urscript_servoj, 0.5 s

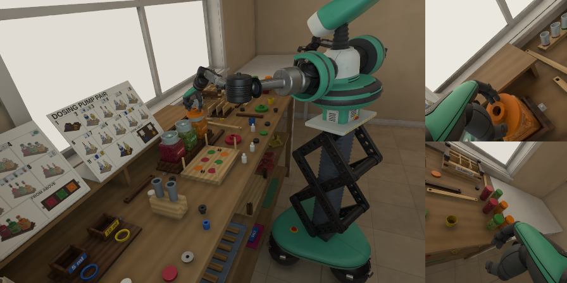R joints 37 77 -23 124 59 -81 49, 460 -326 208, 0 -1 -100, 98 -18 0, 32, tips 16 23 125, 23 70 126, 6 70 126, -10 40 66, -22 39 60. L joints 124 82 -121 101 67 -62 50, 515 461 187, -1 -1 -100, -91 -42 1, 46, tips 15 -16 124, 23 -77 125, 7 -77 125, -10 -40 64, -22 -40 58. Torso joints 308. Base. Camera -579 1076 670, 74 -47 -48, -58 -81 -10
servoj([0.6480, 1.3382, -0.4058, 2.1676, 1.0239, -1.4171, 0.8481]) # right
rq_move(170) # right
set_thumb([0.016, 0.023, 0.125]) # right
set_index([0.023, 0.070, 0.126]) # right
set_middle([0.006, 0.070, 0.126]) # right
set_ring([-0.010, 0.040, 0.066]) # right
set_little([-0.022, 0.039, 0.060]) # right
servoj([2.1699, 1.4241, -2.1173, 1.7589, 1.1774, -1.0894, 0.8728]) # left
rq_move(133) # left
set_thumb([0.015, -0.016, 0.124]) # left
set_index([0.023, -0.077, 0.125]) # left
set_middle([0.007, -0.077, 0.125]) # left
set_ring([-0.010, -0.040, 0.064]) # left
set_little([-0.022, -0.040, 0.058]) # left
set_torso([0.308])
set_base([0.000, 0.000, 0.0000])

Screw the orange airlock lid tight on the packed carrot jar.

servoj([0.6456, 1.3375, -0.4076, 2.1668, 1.0207, -1.4144, 0.8488]) # right
rq_move(171) # right
set_little([-0.021, 0.039, 0.059]) # right
servoj([2.0467, 1.0738, -2.0862, 1.5498, 1.1644, -1.6516, 1.9022]) # left
rq_move(132) # left
set_index([0.023, -0.078, 0.125]) # left
set_ring([-0.010, -0.040, 0.065]) # left
set_little([-0.021, -0.039, 0.059]) # left
set_torso([0.309])
